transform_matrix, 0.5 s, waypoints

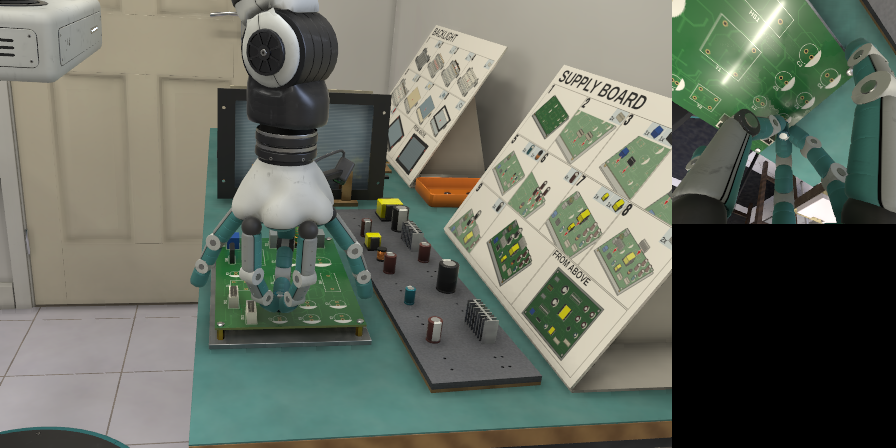R 428 -306 51, 0 -1 -100, -18 -98 1, 6, tips 0 -11 146, 89 -29 145, 7 8 146, -7 9 146, -91 -30 145. Base. Camera 366 -926 376, 17 92 -36, 99 -16 7
matrix: 0.984 -0.176 -0.001 0.428 -0.176 -0.984 -0.013 -0.306 0.002 0.013 -1.000 0.051; gripper: 0.006; thumb: 0.000 -0.011 0.146; index: 0.089 -0.029 0.145; middle: 0.007 0.008 0.146; ring: -0.007 0.009 0.146; little: -0.091 -0.030 0.145
base: 0.000 0.000 0.000

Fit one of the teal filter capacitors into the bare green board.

matrix: 0.984 -0.176 0.010 0.428 -0.176 -0.984 -0.012 -0.306 0.012 0.010 -1.000 0.047; gripper: 0.000; thumb: 0.000 0.008 0.133; middle: -0.005 -0.006 0.134; ring: 0.004 -0.005 0.135
